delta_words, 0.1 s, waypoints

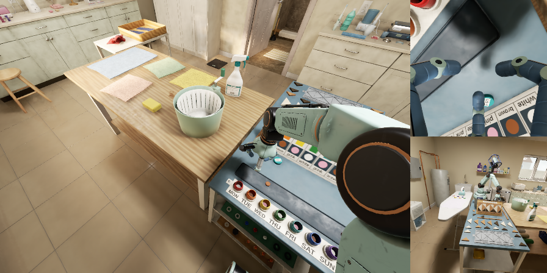R 226 594 350, -1 100 -1, 36 1 93, 50, tips 0 -34 136, 28 16 133, -28 16 133. Base. Camera 665, 0 77 64, 100 0 0

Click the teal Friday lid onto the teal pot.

R right 42 down 5 away 17 cw 2 close 7t500503499i495498498m505498498 B500500500
